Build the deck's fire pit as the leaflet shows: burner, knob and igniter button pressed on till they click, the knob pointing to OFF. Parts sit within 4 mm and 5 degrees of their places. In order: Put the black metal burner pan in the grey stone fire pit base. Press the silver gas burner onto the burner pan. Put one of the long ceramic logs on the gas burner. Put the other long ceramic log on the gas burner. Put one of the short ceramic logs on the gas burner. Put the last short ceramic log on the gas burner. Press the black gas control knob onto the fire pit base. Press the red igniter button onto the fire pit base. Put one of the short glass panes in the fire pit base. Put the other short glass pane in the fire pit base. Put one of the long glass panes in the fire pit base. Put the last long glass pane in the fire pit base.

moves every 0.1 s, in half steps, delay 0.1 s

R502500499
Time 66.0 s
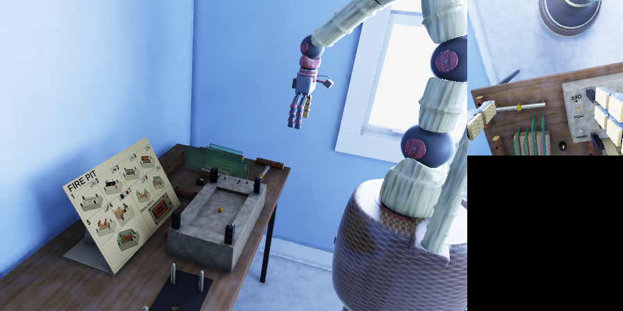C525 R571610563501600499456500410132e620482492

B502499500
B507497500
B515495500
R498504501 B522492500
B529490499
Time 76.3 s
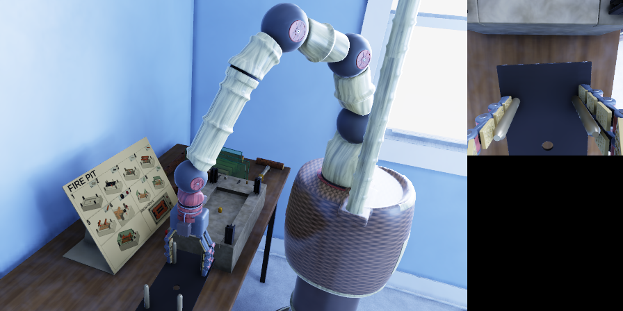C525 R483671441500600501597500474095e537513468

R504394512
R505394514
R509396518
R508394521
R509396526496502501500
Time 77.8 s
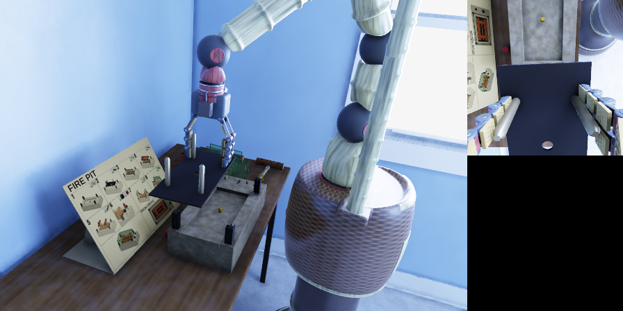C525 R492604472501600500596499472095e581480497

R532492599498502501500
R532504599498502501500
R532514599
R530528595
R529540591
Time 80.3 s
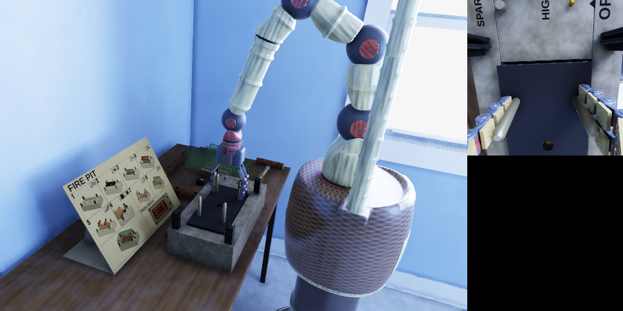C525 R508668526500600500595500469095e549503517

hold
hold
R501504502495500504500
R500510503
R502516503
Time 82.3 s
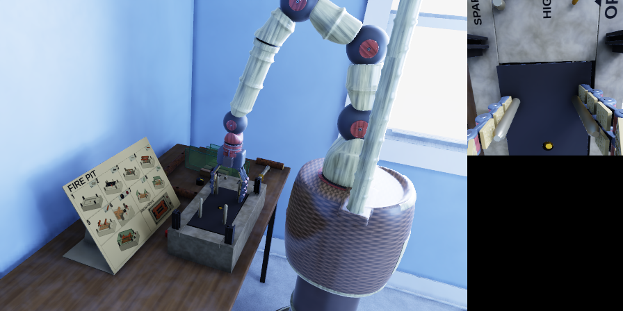C525 R507669527500600498595499470095e548504518

hold
R507494500
hold
hold
hold
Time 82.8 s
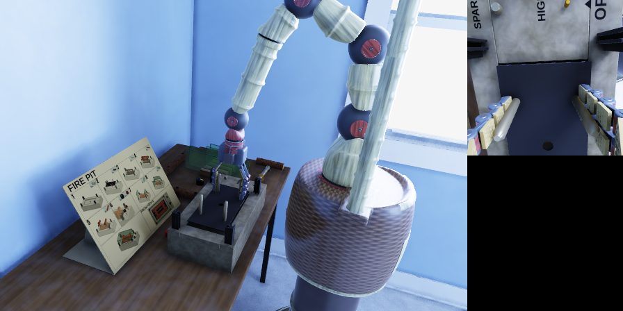C525 R509667527499600498595500468095e550502517

R503500500497498500500
R503504500
R501510502
R500512500498500501500
R501514502
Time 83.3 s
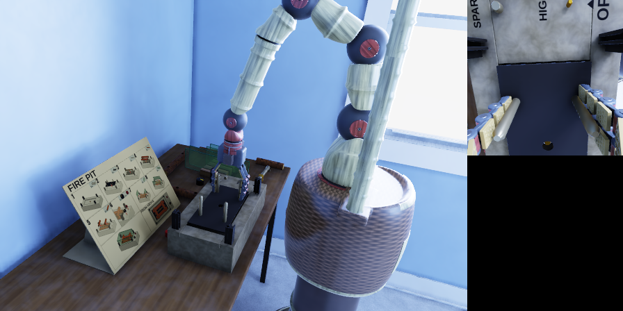C525 R509669527500600498595500469095e548504517

R503514500
R503514500
R503512500
R503512500
R503510500
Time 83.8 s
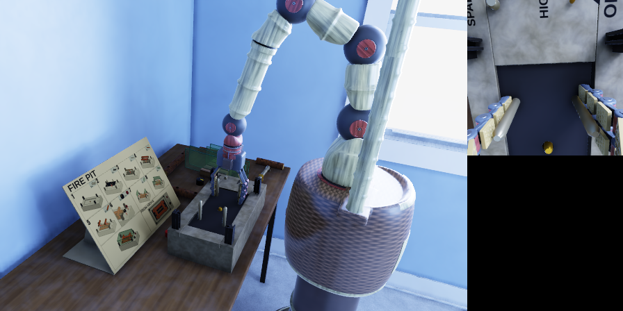C525 R508673527500600499595500469095e545507518

hold
hold
R501506502503500500513
hold
hold
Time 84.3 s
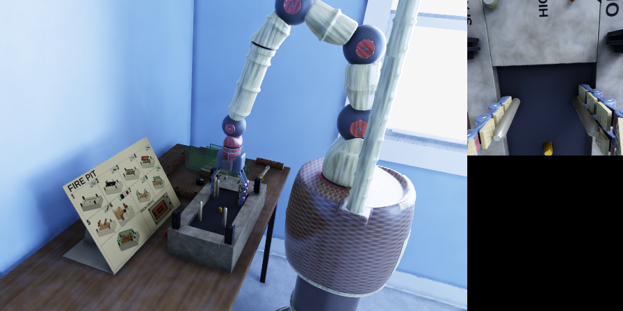C525 R509674527501600499595499469095e544507518

hold
hold
hold
hold
hold
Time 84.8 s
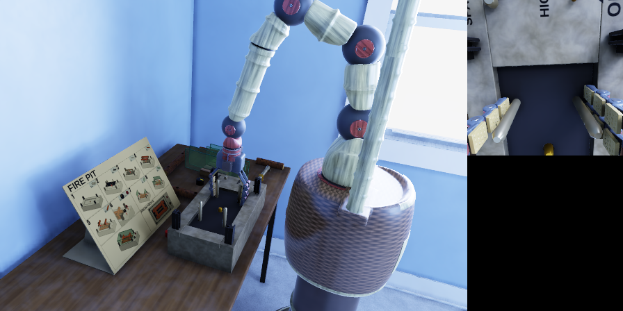C525 R508674527500600499595499469108e544507518

hold
R503480500
R504456499
R502432499
R504424499
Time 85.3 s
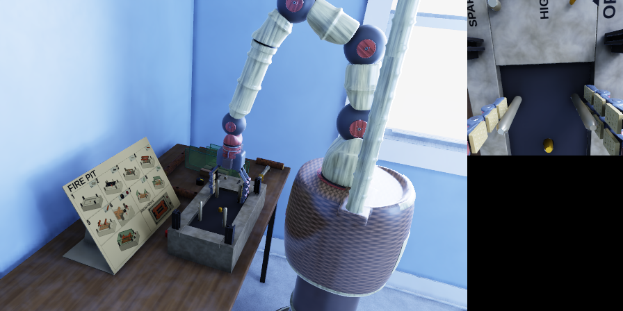C525 R509669527500600499595500469109e550502517

R504418502
R507420510
R519434538
R535454569499502498490
R546480593
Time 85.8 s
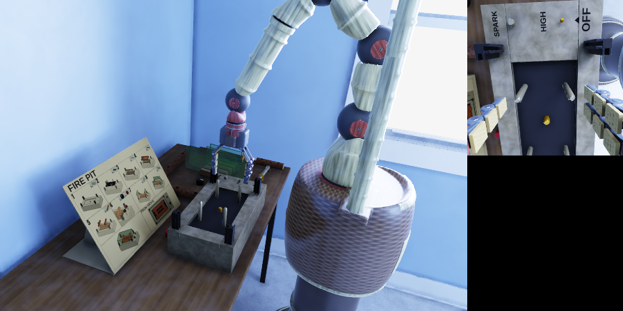C525 R511649531500600499595500469109e566491516

R550500603500502500478
R551510604502502499500
R553510603503504498466
R553510603
R553510603503502500464
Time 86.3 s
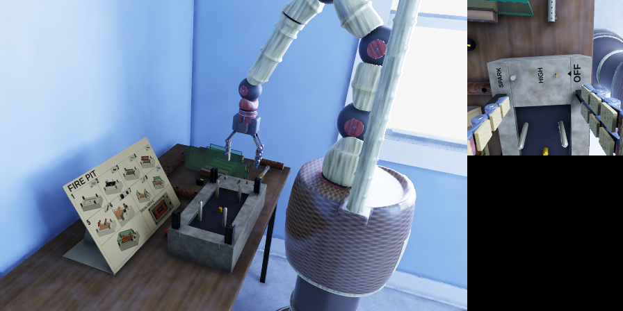C525 R522648557500600498594499467094e570492527

R552508606503502500500
R554510605503502498470
R553514603503502498500
R550520603503504498483
R549530601
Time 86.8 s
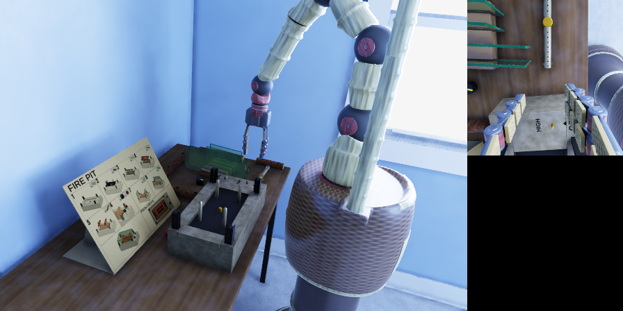C525 R535651583500600498594500465049e573495541

R547544595
R544562585503502500500
R538576574
R529590555504502499500
R519594536
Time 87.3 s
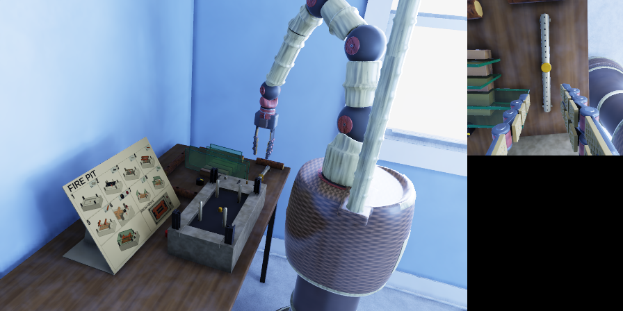C525 R545664605499600498593500463046e572508560

R510580517
R505558506503502500500
R503532500
hold
hold
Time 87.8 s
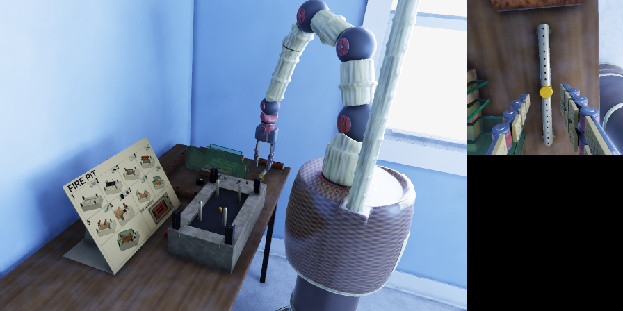C525 R547679609500600499593500462046e569516568

R500502497
hold
hold
hold
R499502496
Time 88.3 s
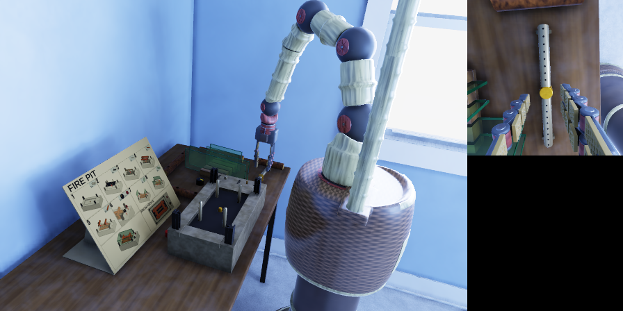C525 R547679609500600500593500462046e569517568

hold
hold
hold
R502516496
R504532495500498500489
R504544495
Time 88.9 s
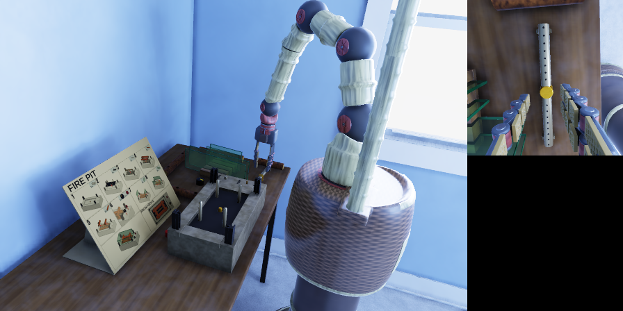C525 R547681609500600500593500462046e568519569

R500544497
R500536497
R500526497
R502512499
hold
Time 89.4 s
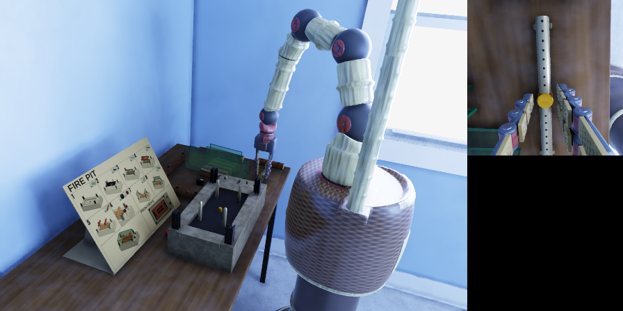C525 R547690608500600500593500463035e566525573

hold
R500502497502500499465
R500502497
R500502497500500500500
hold
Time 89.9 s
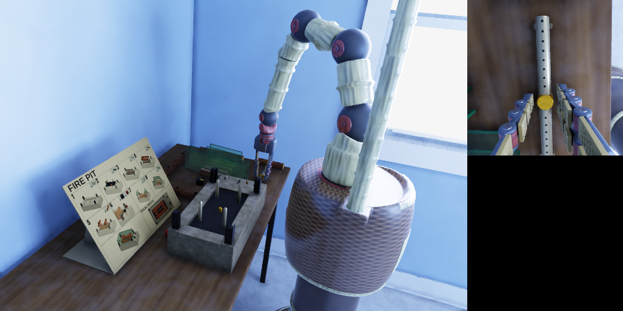C525 R547691608500600500593500463034e566525573

hold
hold
hold
hold
hold
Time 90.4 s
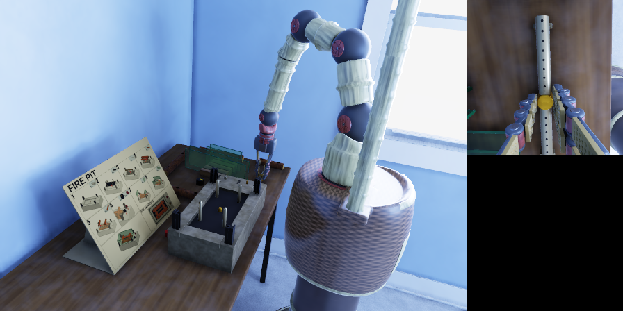C525 R547691608500600500593500463022e566525573

hold
hold
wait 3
R500498497
hold
hold
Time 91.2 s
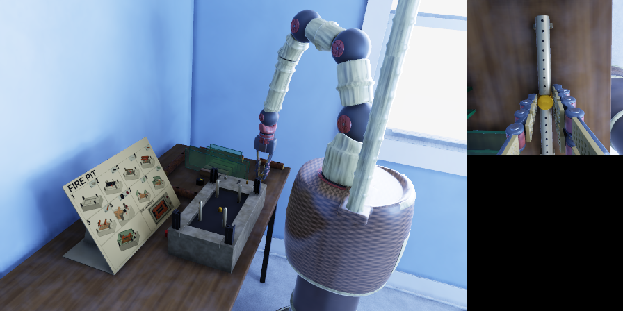C525 R547690608500600500593500463022e566525573

hold
R502476496
R501452494
R498420491
R494404482
R487394470
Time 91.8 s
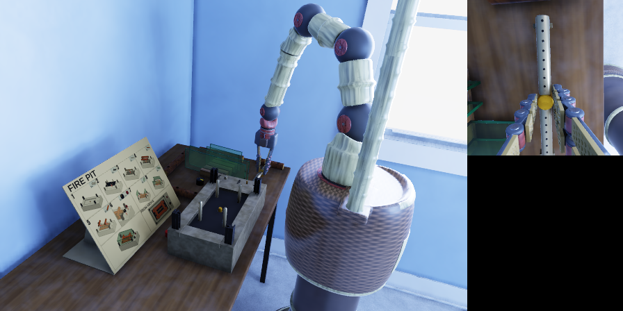C525 R547679607500600500593500463022e570514565

R482400456499498498500
R475408444
R470418430497498500500
R466430418497498500500
R461442409
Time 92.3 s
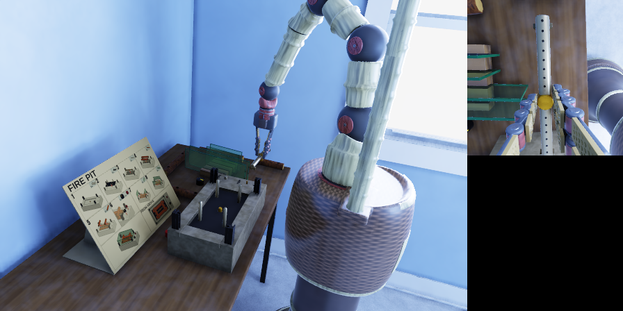C525 R541655594500600500593500464022e573497544

R458454401498498501500
R456464398498498501500
R454474397
R454482397497498500500
R454490397496496501500
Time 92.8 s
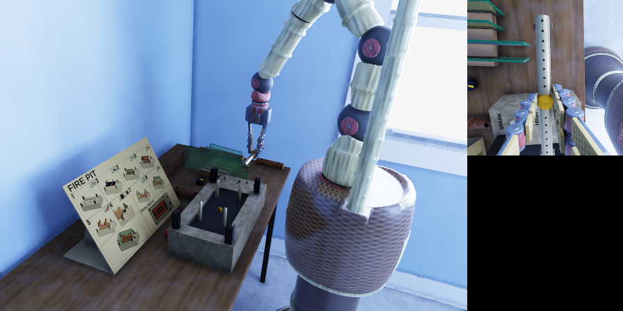C525 R530645570501600501594499465022e574490527

R453494395
R455496394497498502500
R455496394498498501500
R455494394
R453496395496498501500
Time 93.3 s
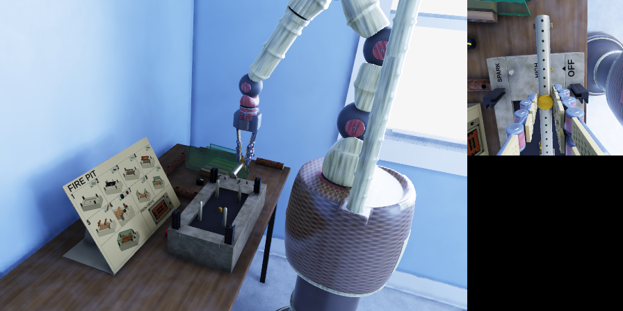C525 R518643543501600501595499467022e572488516

R453498395
R454506397497498502500
R457520400
R459538406497498500500
R468562424497498500500
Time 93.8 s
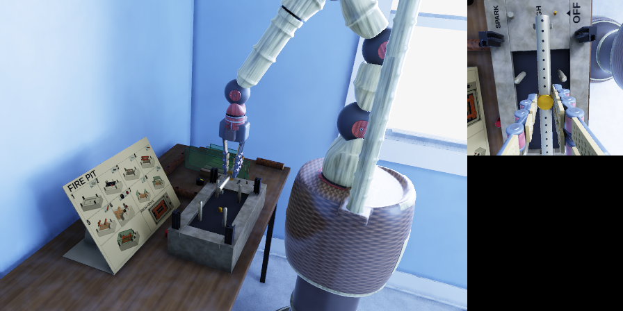C525 R507645517501600501595499469022e564491507

R476578448
R489574473497498502500
R497554490
R503530498
hold
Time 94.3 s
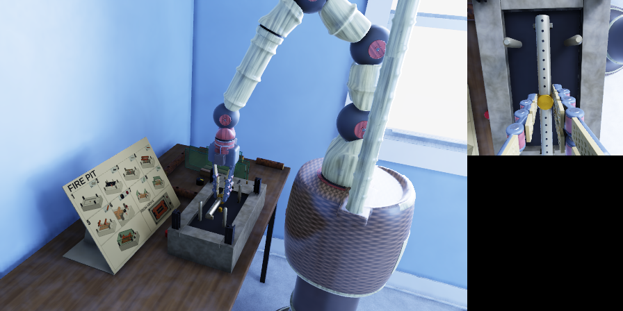C525 R503661507502600500595498470022e551499505

hold
hold
hold
hold
R502502503
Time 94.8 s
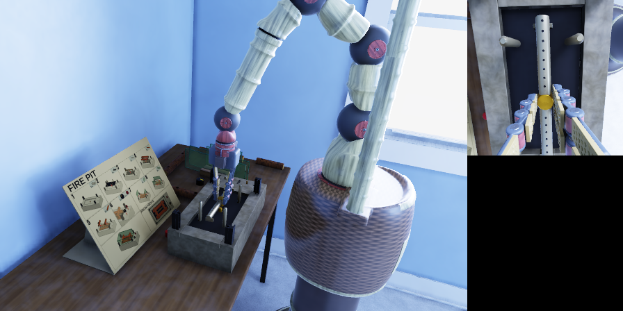C525 R502661507501600500595499470022e551499505

R504502505
hold
hold
hold
R504506502
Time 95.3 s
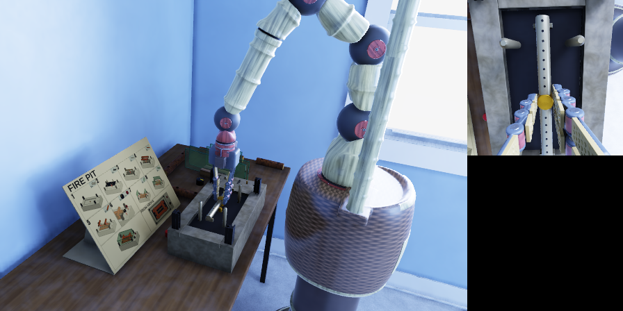C525 R503661508501600499595499470022e551500505

R504512502501502502500
R504516502
R503516500
R501514502
R501514502
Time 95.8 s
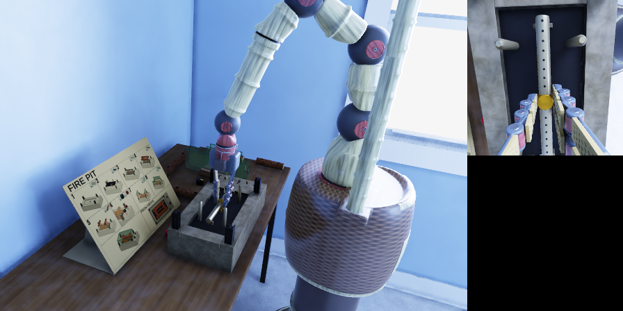C525 R503665508501600500595499469022e548502506

hold
hold
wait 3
R504500499
hold
hold
